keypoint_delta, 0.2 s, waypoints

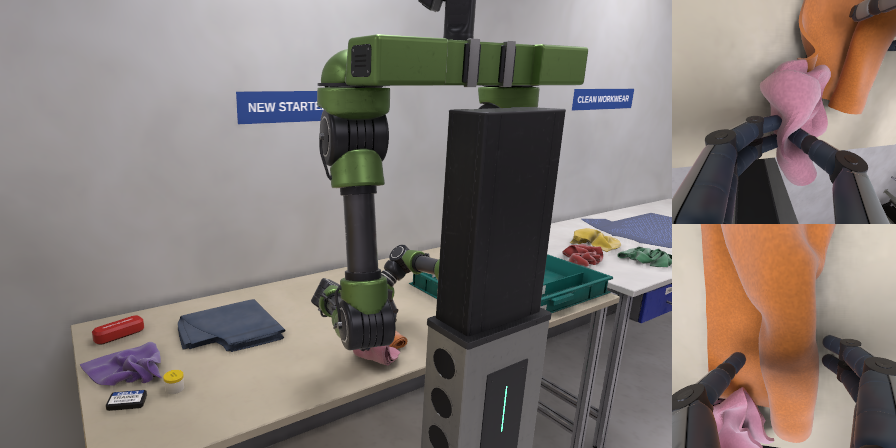R 140 780 1488, -12 99 -8, 85 15 51, 85, tips 0 -52 146, 12 50 147, -12 50 147. L 95 742 1295, 27 95 19, 78 -33 54, 6, tips 0 12 143, 12 -10 145, -12 -11 144. Base. Camera 815, 0 28 96, 100 0 0

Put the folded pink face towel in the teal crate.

R503500494495499497504500502t500497500i500503500m500503500 L500500500495502497504498503t500484493i500512495m500510496 B500500500
